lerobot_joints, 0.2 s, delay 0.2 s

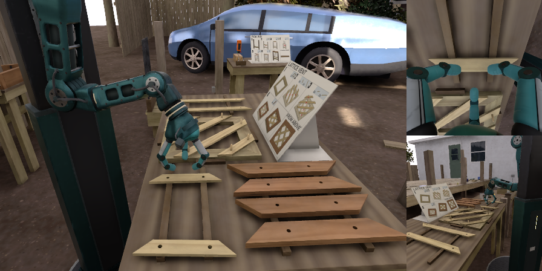R joints -37 -17 121 -15 -67 -157, 304 137 915, 0 0 -100, -97 -26 0, 55, tips 0 -36 142, 31 18 142, -31 18 142. Torso joints 817. Base. Camera 785 -269 1321, -63 64 -45, 72 70 -1
{"j1.pos": -36.9, "j2.pos": -17.1, "j3.pos": 121.3, "j4.pos": -14.8, "j5.pos": -67.0, "j6.pos": -156.9, "grip.pos": 38, "thumb_x.pos": 0.0, "thumb_y.pos": -36.1, "thumb_z.pos": 141.5, "index_x.pos": 31.4, "index_y.pos": 18.1, "index_z.pos": 142.2, "middle_x.pos": -31.0, "middle_y.pos": 17.9, "middle_z.pos": 141.9, "t1.pos": 817.5, "forward.pos": 0.0, "left.pos": 0.0, "turn_left.pos": 0.0}

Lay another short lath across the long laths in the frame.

{"j1.pos": -34.2, "j2.pos": -16.6, "j3.pos": 119.3, "j4.pos": -13.2, "j5.pos": -64.8, "j6.pos": -159.5, "grip.pos": 38, "thumb_x.pos": 0.0, "thumb_y.pos": -35.8, "thumb_z.pos": 141.5, "index_x.pos": 31.7, "index_y.pos": 18.1, "index_z.pos": 142.3, "middle_x.pos": -31.4, "middle_y.pos": 17.9, "middle_z.pos": 142.0, "t1.pos": 817.5, "forward.pos": 0.0, "left.pos": 0.0, "turn_left.pos": 0.0}
